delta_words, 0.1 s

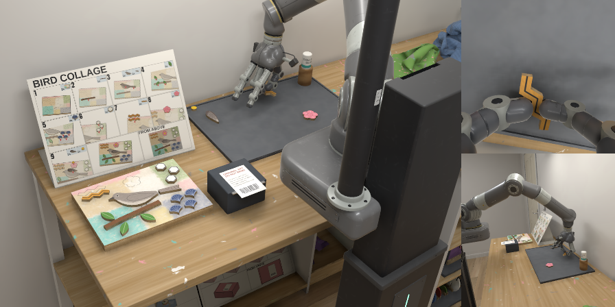R 139 1095 1808, -9 99 -9, -65 -13 -75, 6, tips 0 -18 158, 30 111 167, 0 11 160, -30 111 167. Base. Camera 1136, 2 60 80, 100 -3 0

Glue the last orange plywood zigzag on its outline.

R left 10 up 25 near 18 ccw 2 close 6t500503498i500498502m500497499r500498502 B500500500
